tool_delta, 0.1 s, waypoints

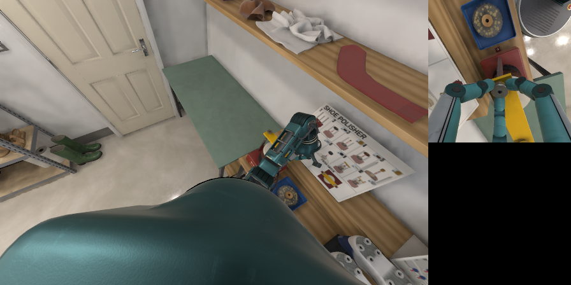R 382 633 297, 0 100 0, -93 0 38, 21, tips 0 -18 152, 16 10 152, -16 10 152. Camera 929, 0 86 51, 100 0 0

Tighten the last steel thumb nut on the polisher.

R500500498500500542485t500512494i483490491m517491491
